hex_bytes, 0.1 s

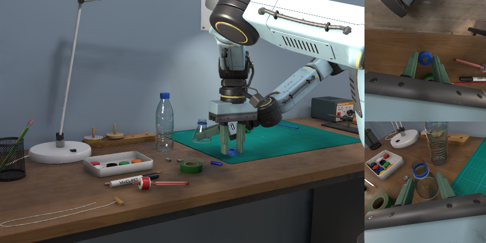R 64 311 1370, -90 38 22, 24 1 97, 47. L 128 290 1119, 1 100 0, -93 1 -36, 31. Camera 382, 0 20 98, 100 -1 0

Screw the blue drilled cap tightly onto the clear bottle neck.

7CA6DF79D8B37FB7B19C07F17F57EF7F980B57CC3B
